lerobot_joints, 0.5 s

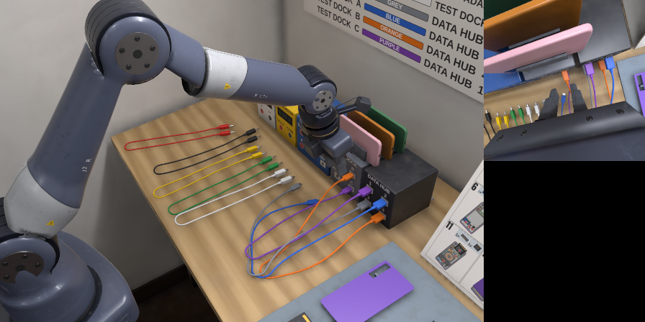R joints 24 48 69 2 46 -6, 612 -237 114, 28 -10 -96, -33 -94 0, 26. Torso joints 488. Camera -18 -600 771, 53 54 -66, 65 -75 -9
{"j1.pos": 23.8, "j2.pos": 48.0, "j3.pos": 69.4, "j4.pos": 1.9, "j5.pos": 45.7, "j6.pos": -5.6, "grip.pos": 24, "t1.pos": 488.2}

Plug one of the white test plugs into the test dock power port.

{"j1.pos": 12.2, "j2.pos": 43.9, "j3.pos": 78.5, "j4.pos": -2.9, "j5.pos": 41.2, "j6.pos": 8.6, "grip.pos": 21, "t1.pos": 488.1}
